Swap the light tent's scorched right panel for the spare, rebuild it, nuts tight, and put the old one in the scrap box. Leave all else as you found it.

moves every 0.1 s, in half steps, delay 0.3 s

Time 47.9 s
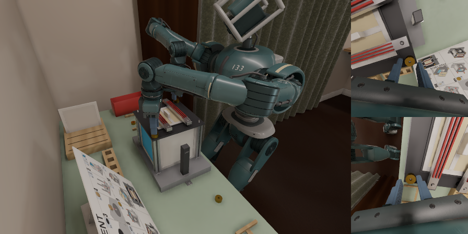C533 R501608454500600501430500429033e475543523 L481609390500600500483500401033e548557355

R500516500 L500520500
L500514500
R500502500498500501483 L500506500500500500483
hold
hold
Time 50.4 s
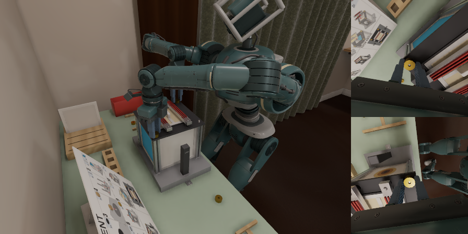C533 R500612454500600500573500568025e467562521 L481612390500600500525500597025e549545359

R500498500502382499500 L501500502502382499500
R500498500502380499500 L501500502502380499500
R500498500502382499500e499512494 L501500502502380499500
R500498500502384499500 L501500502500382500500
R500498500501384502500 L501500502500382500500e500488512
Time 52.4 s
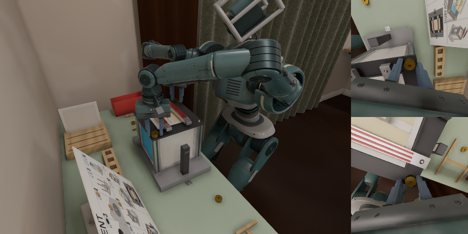C533 R501611454500600500424500565033e466569519 L481612390500600500401500512033e549539363

R498500501498620501500 L500500500500622500500
R500500500498622501500 L499500498500622500500
R500500500497622499500 L499502498500620500500e498520489
R501500502497620499500 L500500500498620501500
R501500502500620500500e505478504 L500500500498620501500
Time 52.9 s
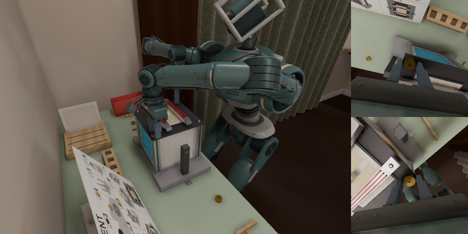C533 R500612454500600500537500593033e467564520 L481613390500600500479500598033e549547359

R500500500500620500500 L500500500500620500500
R499500498498620501500 L500500500500620500500
R500500500498622501500e507476505 L500500500500622500500e499516494
R501500502498620501500 L500500500500620500500
R500500500498622501500 L500500500500620500500
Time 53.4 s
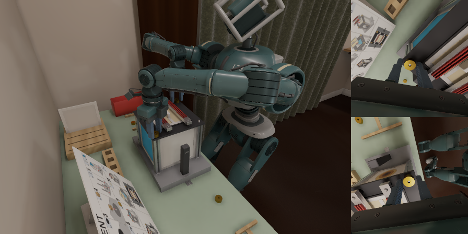C533 R500612454500600500598500519033e468559521 L481613390500600500571500570033e548552356

R500500500498622501500 L500502500500622500500
R500500500498620501500e508474502 L500502500498622501500e498512497
R500500500500620500500 L500500500498622501500
R500500500498622501500 L500500500500622500500
R500500500498620501500 L500502500500620500500
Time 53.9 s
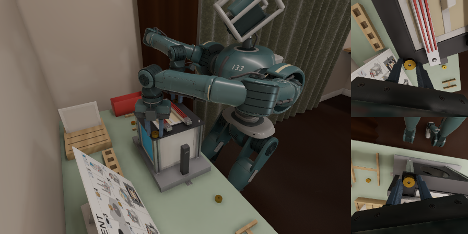C533 R501612454500600500561500421033e470553522 L481613390500600500595500468033e548556355

R500500500498618501500e513472502 L499500498498616501500e499508498
R500500500500598500500 L500500500498598501500
R500498500500562500487 L500498500500562500487
R500500500500488500500 L500500500499488498500
R500500500500418500500 L500500500500418500500
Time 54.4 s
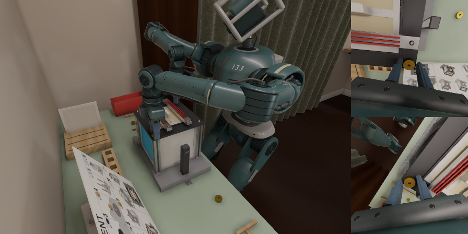C533 R501612454500600500456500410033e473547523 L481613390500600500513500401033e547559354

R500500500502384499500 L500500500500384500500
R500500500502378499500e490522499 L500500500502378499500e503482505
R500500500502380499494 L500500500502380499494
R500500500502378499500 L501500502500378500500
R500500500502378499500 L501500502500378500500
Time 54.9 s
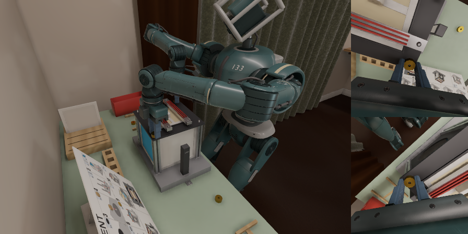C533 R501611454500600500522500403025e471551522 L481613390500600500573500431025e547558354

R499500498502380499500e494518497 L500500500501380502500e503482505
R500500500502378499500 L500500500503380501500
R500500500502378499500 L500500500502378499500
R500500500502380499500 L500500500500380500500
R500500500502380499500e495518496 L501500502500380500500e502478508
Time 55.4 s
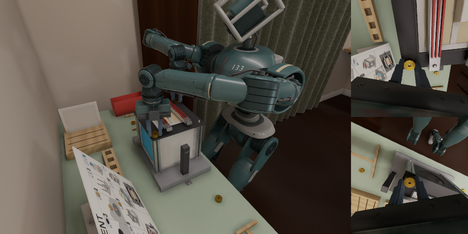C533 R501611454500600500598500478025e469557522 L481613390500600500593500536025e548553356

R502500499502378499500 L501502502500378500500
R502500499502378499500 L501502502502378499500
R500500500502378499500e495518496 L500502500502380499500
R500500500502378499500 L500502500502378499500
R500500500502378499500 L501502502502378499500e502474515
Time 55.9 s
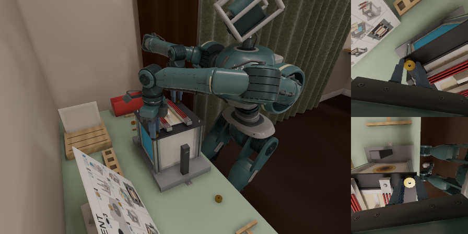C533 R501611454500600500563500578025e467563520 L481613390500600500509500600025e549548358

R500500500502380499500 L501502502500380500500
R500500500502378499500e499514494 L501502502500378500500
R500498500502378499500 L500502500502378499500
R500498500503378501500 L500502500502378499500
R500498500503378501500 L500502500502378499500
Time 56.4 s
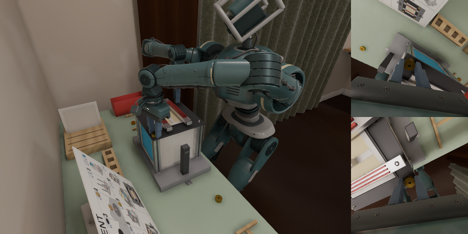C533 R500611454500600500448500585025e466568519 L481612390500600500409500542025e549542361

R500498500502380499500e499512494 L501502502499380498500
R500498500502388499500 L501502502501388497500
R500498500500428500500 L501502502501430497500
L501502502502474499500
hold
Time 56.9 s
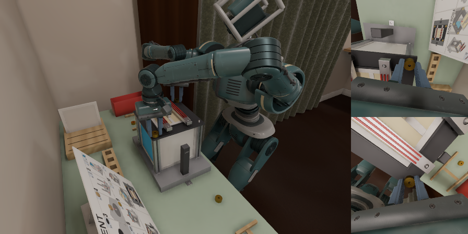C533 R501611454500600500400500497025e466572518 L481612390500600500419500442025e550536366

L501502502500500500500
hold
hold
L500500500500500500500
hold
hold
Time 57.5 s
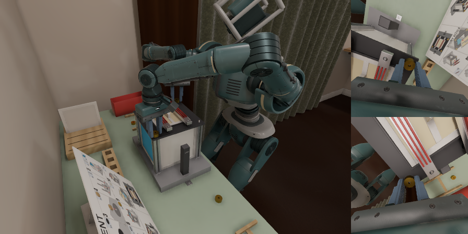C533 R501611454500600500400500492025e466573518 L481612390500600500422500437025e550535367

hold
R500498500501524502510 L500502500500526500510
R500498500500554500508 L500502500500556500507
R500500500498584501500 L500502500500586500500
R500502500498606501500 L500500500500608500500
R500500500498620501500e503480505 L500500500500620500500
R500500500500622500500 L499500498500622500500
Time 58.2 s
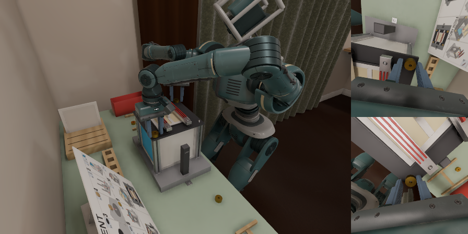C533 R500611454500600500407500537033e466572518 L481613390500600500402500479032e549538365

R500500500500622500500 L499500498498620501500
R500500500498622501500e504478507 L499500498498622501500e499518487
R500500500498620501500 L500500500500620500500
R501500502498622501500 L501500502500622500500
R498502501498622501500e504482507 L500500500500622500500
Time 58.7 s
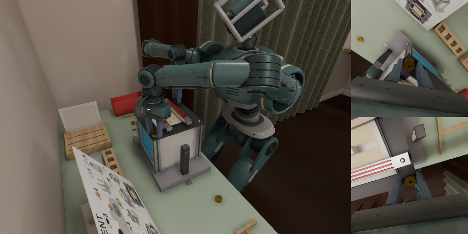C533 R500611454500600501481499598033e466566519 L481613390500600500430500571032e549545360

R500500500498620501500 L499500498500620500500
R500500500498622501500 L500500500500620500500e500514493
R500500500498622501500 L500500500498622501500
R500500500498620501500e505476509 L500500500498620501500
R500500500498620501500 L500502500500620500500
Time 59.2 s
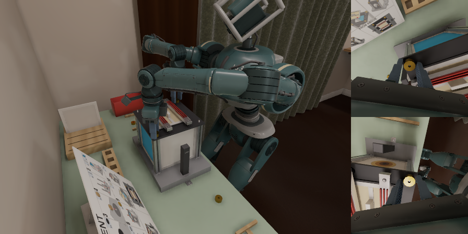C533 R500611454500600501587500550033e467561520 L481613390500600500544500590032e548550357

R500500500498622501500 L500500500500622500500
R500502500498622501500e507478505 L500500500500622500500
R500500500498622501500 L500500500500622500500
R501500502498620501500 L500500500500620500500e498512497
R500500500498620501500 L499500498498620501500
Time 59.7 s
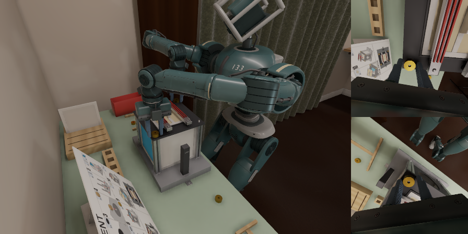C533 R500612454500600500589500454033e469556522 L481613390500600500599500511032e548555355

R500500500498622501500 L500500500498622501500
R500500500498620501500e511472503 L500502500500622500500
R500500500498618501500 L500500500499618498500
R500500500500596500500 L500500500500594500500
R500500500500562500487 L500500500500562500488
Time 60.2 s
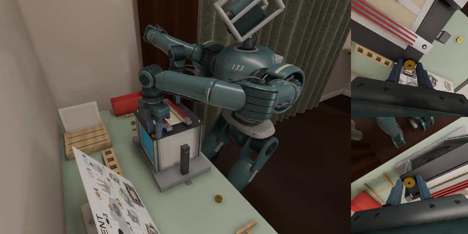C533 R500611454500600500487500401033e472549522 L481613390500600500544500410032e547559354

R500500500500488500500 L502500499500488500500e501492502
R500500500502418499500 L500500500500418500500
R498500501502384499500e491522501 L500500500500386500500
R500500500502378499500 L500500500500380500500
R500500500502378499494 L501500502500378500494
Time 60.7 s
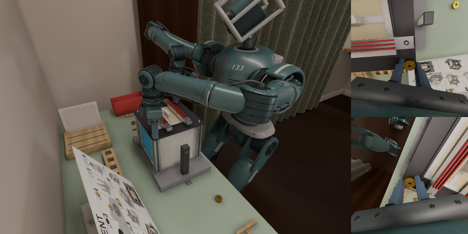C533 R501611454500600500489500401026e472549522 L481613390500600500546500411026e547559354

R500500500502380499500 L501500502502378499500e500484504
R500500500502378499500 L500500500502378499500
R499500498502378499500e494518497 L500500500502378499500
R499500498502378499500 L501500502500378500500
R500500500502378499500 L501500502500378500500e502478508
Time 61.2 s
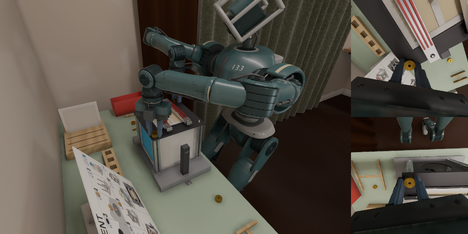C533 R501611454500600500585500447025e469555522 L481613390500600500600500502025e548556355

R502500499502378499500 L501500502502378499500
R502500499501378497500 L500500500502378499500
R502500499501378497500e496516500 L500500500502380499500
R500500500502380499500 L500500500502380499500
R500500500502380499500 L501500502500380500500e503476510
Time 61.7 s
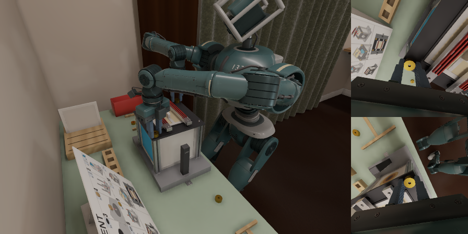C533 R500611454500600500585500553025e468561521 L481613390500600500541500591025e548551357

R500500500502378499500 L501500502500378500500
R500500500502378499500 L501500502502378499500
R503500501502378499500 L500500500502378499500
R501500502502378499500e497516495 L500500500500378500500e503474517
R500500500502380499500 L500500500500380500500
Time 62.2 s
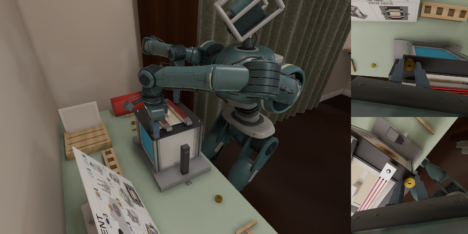C533 R500611454500600500501500600025e466566520 L481613390500600500445500584025e549546359

R500500500503378501500 L501500502500378500500
R500498500503378501500 L500500500500378500500
R500498500503378501500e498514492 L501500502502378499500
R500498500502386499500 L501500502502386499500
R500498500500428500500 L501500502500430500500
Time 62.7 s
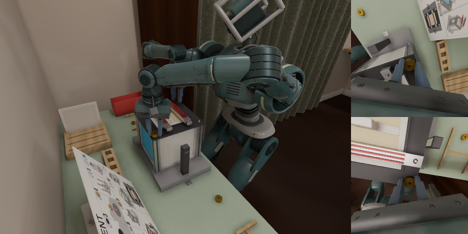C533 R501611454500600500411500545025e466571518 L481612390500600500401500488025e549539363

L501500502499472498500
hold
L500500500502500499500
hold
R500498500500504500510 L500500500502504499510
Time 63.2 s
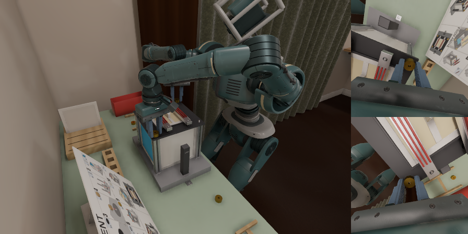C533 R501611454500600500400500492025e465574518 L481612390500600499422500438025e549536366

R500498500500524500507 L501500502500526500507
R500500500498550501500 L500500500500552500500
R500502500498584501500e503482505 L502500499500584500500e500514488
R500502500500608500500 L499500498500606500500
R500500500500618500500 L500500500500618500500
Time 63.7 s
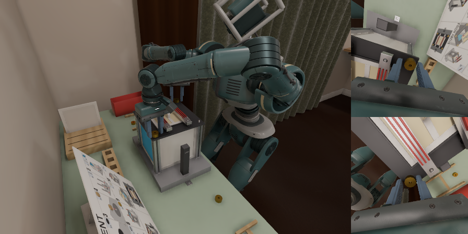C533 R501611454500600500402500518032e466573518 L481612390500600500408500461032e549538365

R500500500500620500500 L499500498500620500500
R500500500498620501500e503480505 L500500500500620500500
R501500502498622501500 L500500500500622500500
R499500503498622501500e505476509 L500500500499622503500
R500500500498622501500 L499500498498620501500
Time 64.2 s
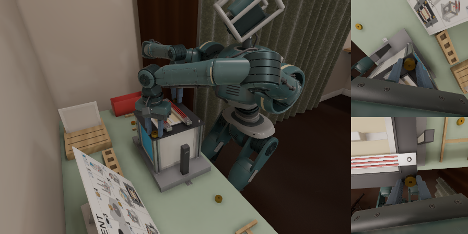C533 R501611454500600500460500591032e466568519 L481613390501600500416500554032e549544360

R500500500498620501500 L500500500500620500500e498516492
R500500500497622499500 L500500500500622500500
R500500500497622499500 L500500500500622500500
R500500500498622501500e506478503 L500500500500622500500
R500502500500622500500 L499500498500622500500
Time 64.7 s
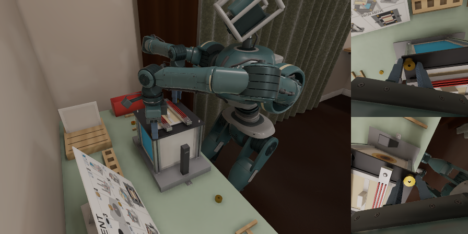C533 R501611454500600500565500576032e467563520 L481612390500600500512500599032e549549357

R500500500498620501500 L502500499498620501500e500510496
R500500500498622501500 L500500500498622501500
R501500502498622501500e507474505 L500500500500620500500
R500500500498620501500 L499500498500620500500
R500500500498620501500 L500500500500620500500
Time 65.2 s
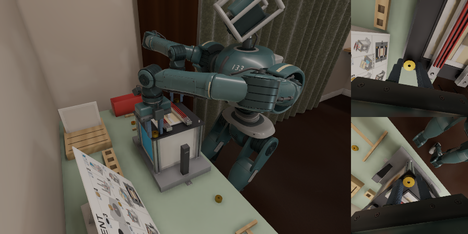C533 R501612454500600500593500464032e469557521 L481612390500600500598500522032e548554356

R500500500500620500500e509476504 L500500500500622500500
R500500500500622500500 L500500500500622500500
R500500500498622501500 L500500500498622501500e499508498
R500500500498618501500 L500500500498616501500
R498500501498596501500 L500500500500596500500
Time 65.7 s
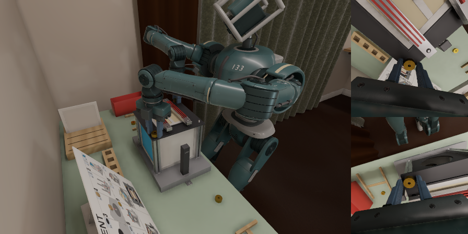C533 R501612454500600500509500400032e471551522 L481612390500600500562500422032e547559354

R498500501500562500487 L500500500500562500487
R500500500500488500500 L500500500500488500500
R500500500502418499500e494512497 L500500500500420500500
R500500500502384499500 L500500500500386500500
R502500499502378499500 L501500502502378499500
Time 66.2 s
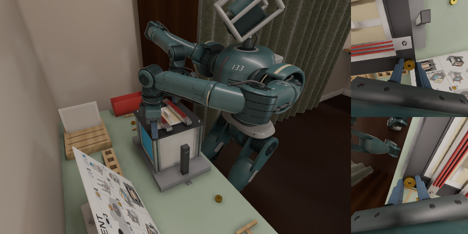C533 R501611454500600500468500405025e472548523 L481612390500600500526500404025e547560354

R502500499502380499500 L501500502502378499500e503482505
R500500500502380499500 L500500500502380499500
R500500500502378499500e493518500 L500500500500380500500
R500500500502378499500 L500500500500378500500
R500500500502380499500 L501500502502378499500
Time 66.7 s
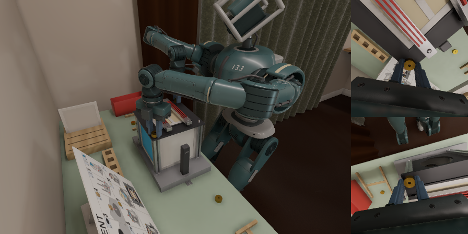C533 R501611454500600500571500430025e470554522 L481612390500600500598500481025e548557355

R500500500502380499500 L501500502502380499500
R500500500502378499500e495518496 L501500502500378500500e502478508
R500498500502378499500 L501500502500378500500
R502498499502378499500 L500500500502378499500
R502498499502378499500 L500500500502380499500
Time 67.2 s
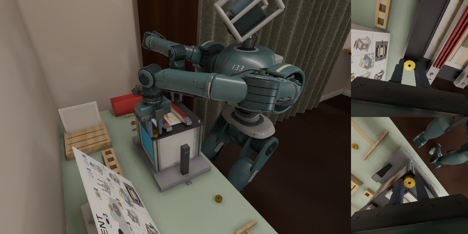C533 R500611454500600500598500522025e468559521 L481612390500600500569500572025e548552356

R500498500502378499500e495516496 L501500502502380499500e503478510
R500498500502380499500 L501500502500378500500
R500498500502380499500 L501500502500378500500
R500498500502378499500 L501500502502380499500
R500498500502378499500e497514495 L501502502503380501500e504476514
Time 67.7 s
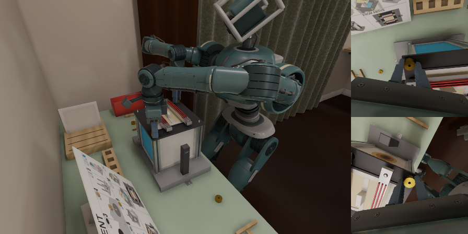C533 R500611454500600500523500597025e467565520 L481612390500600499465501594025e549547359

R500498500503378501500 L500502500500378500500
R500498500501378502500 L500502500500378500500
R500498500502378499500 L500502500502378499500
R500498500502376499500e499512494 L501502502502376499500
R500498500501388502500 L501502502500386500500
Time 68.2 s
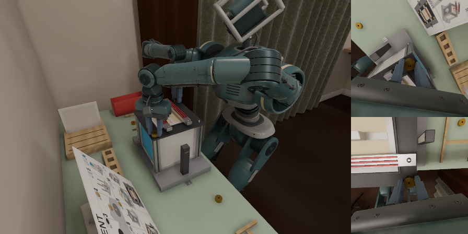C533 R500611454500600500416500554025e466570519 L481612390500600500400500499025e549541362

R500498500501428502500 L501502502500428500500
hold
L500502500502496499500
R500498500500500500500
hold
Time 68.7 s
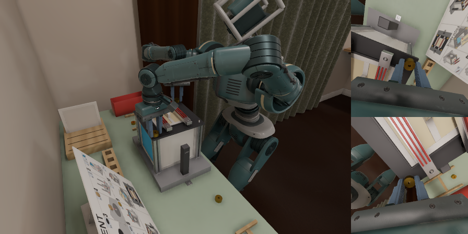C533 R501611454500600500400500492025e465573518 L481612390499600500422499438025e550536366

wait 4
R500496500
hold
hold
R500496500500524500510 L501502502500526500510
R500496500500554500508 L501502502500556500508
R500496500498584501500 L502500499500586500500
R500500500498608501500e503480505 L499500498500608500500
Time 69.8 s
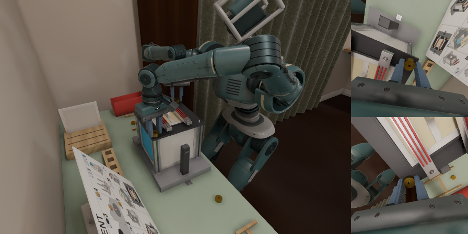C533 R501611454500600500400500498026e465573518 L481612390500600500418500443029e550536365

R501502502500618500500 L499500498500618500500
R501502502500620500500 L499500498500620500500
R500500500498620501500e503480505 L499500498498620501500e498520489
R500500500498620501500 L500500500498620501500
R500500500498620501500 L501498502500620500500
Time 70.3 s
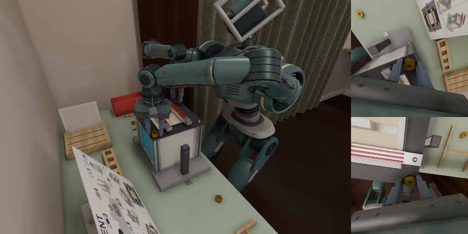C533 R501611454500600501441499581033e466569519 L481612390500600500406500535033e549543360

R500500500497622499500e506478506 L500500500500622500500
R500500500497622499500 L499500498500622500500
R500500500498620501500 L500500500498620501500
R500500500500620500500 L500500500498620501500e499514494
R500500500498622501500 L500500500500622500500
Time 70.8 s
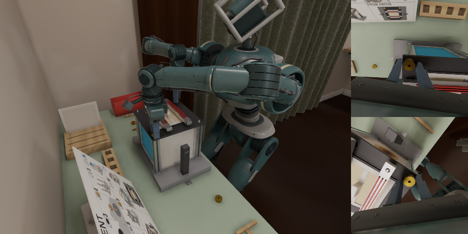C533 R501611454500600500556500583033e467563520 L481612390500600500501500600033e549549358

R500500500498622501500e507474508 L500500500500622500500
R500500500498620501500 L500500500500620500500
R500500500498622501500 L500500500500622500500
R500500500498620501500 L499500498500620500500e500510496
R500500500498622501500 L499502498498622501500
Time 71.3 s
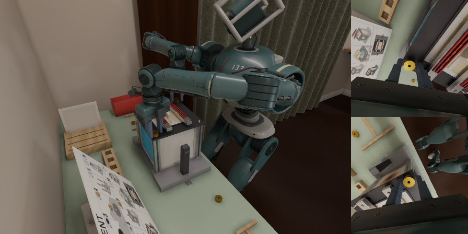C533 R501611454500600500599500486033e469558521 L481612390500600500590500543033e548554356

R500500500498622501500e509474504 L500500500498620501500
R501500502498624501500 L500500500500622500500
R500500500498622501500 L500500500500622500500
R500500500500620500500e510474501 L500500500498620501500
R500500500498618501500 L500502500497618499500
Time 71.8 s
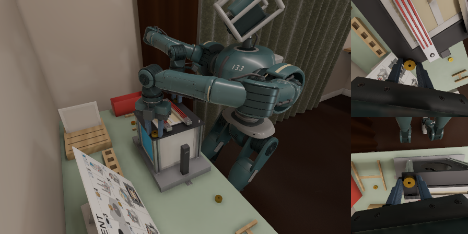C533 R501611454499600500531500405033e471551522 L481612390500600500579500438033e548558354

R498500501498598501500 L500500500500598500500
R498500501500562500482 L500500500500562500482
R500500500500488500500 L500500500500490500500e501492502
R502500499502418499500 L501500502500420500500e502484503
R500500500502386499500 L501500502500384500500
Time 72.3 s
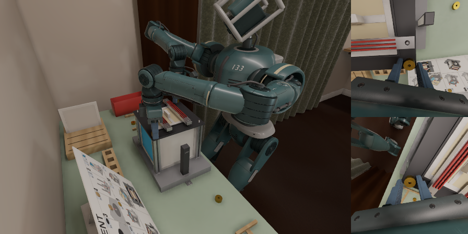C533 R500611454500600500453500412028e473546523 L481612390500600500510500401033e547561354

R500500500502378499500e490522499 L500500500502380499500
R500500500502378499500 L500500500502378499500
R500500500502378499500 L500500500500378500500
R500500500502378499500 L500500500500380500500e503482505
R500500500502378499500 L500500500500378500500
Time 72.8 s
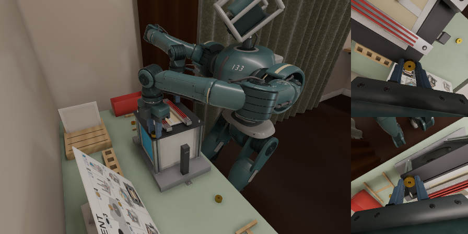C533 R501611454500600500553500415025e471552522 L481612390500600500592500460026e547558354

R500500500503378501500e494516494 L500500500502378499500
R500500500503380501500 L500500500502380499500
R500500500503380501500 L500500500500380500500
R500500500503378501500 L501500502500378500500
R500498500502378499500e494516494 L501500502502378499500e505478509
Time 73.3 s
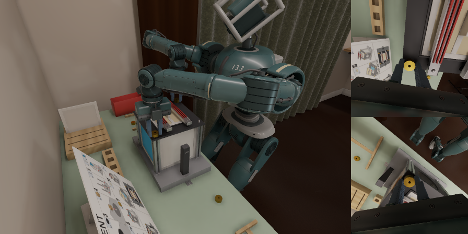C533 R501611454500600500600500500025e469558522 L481612390500600500584500555026e548554356

R500498500502380499500 L501500502502380499500
R500498500502378499500 L501500502502378499500
R502498499502378499500 L501500502502378499500
R502498499503378501500e496512493 L501500502503378501500
R500498500503378501500 L501500502503378501500
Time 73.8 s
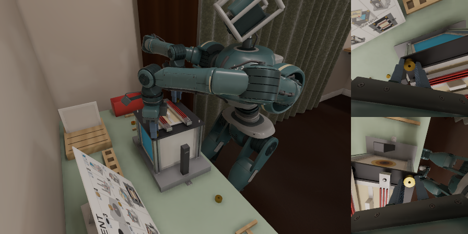C533 R500611454500600500534500594025e467564520 L481612390500600499476501597026e548548358

R500498500502380499500 L501500502502380499500e504474514
R500498500502378499500 L501500502502378499500
R500498500502376499500 L501500502500378500500
R500500500500380500500e499512498 L501502502500380500500
R500500500500378500500e502492503 L501502502502378499500
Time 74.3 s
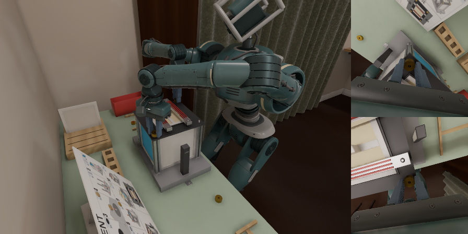C533 R501611454500600500438500579025e466569519 L481612390500600500405500531026e549542361

R500500500502386499500 L501500502502386499500
R500496500503428501500e499496498 L500498500500428500500
R500494500500474500500 L500494500500474500500
R500494500
hold
